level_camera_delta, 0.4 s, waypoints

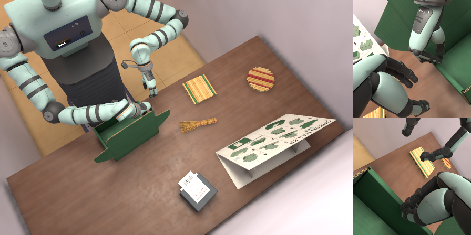R -103 1174 487, 4 100 -5, 80 0 60, 0, tips 11 33 104, 18 40 105, 3 41 105. L -91 1125 577, -12 99 -8, -60 -1 80, 33, tips 12 -16 104, 18 -62 105, 4 -62 105. Base. Camera 2051, 3 93 37, 100 -3 0

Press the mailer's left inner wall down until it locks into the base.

R497488499500500500500t500503498i500501500m500500501 L500500501500501500501t500500500i500500500m500500500 B500500500
